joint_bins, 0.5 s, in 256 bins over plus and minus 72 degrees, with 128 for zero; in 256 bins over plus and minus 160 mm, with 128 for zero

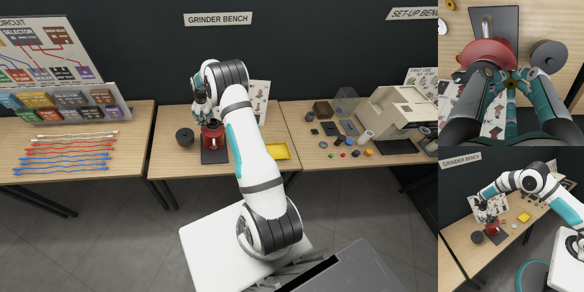R joints 5 56 75 0 50 -20, 706 -60 220, 0 0 -100, 97 25 0, 19, tips 0 -18 146, 17 -6 146, 10 13 146, -10 14 146, -17 -5 146. Torso joints 831. Base. Camera 11 157 1007, 52 -24 -82, -41 -91 0

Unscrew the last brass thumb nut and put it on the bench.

128 128 127 128 129 30 6 128 128 128 128 129 127 128 129 127 128 128 128 128 127 128 128 128 128 128
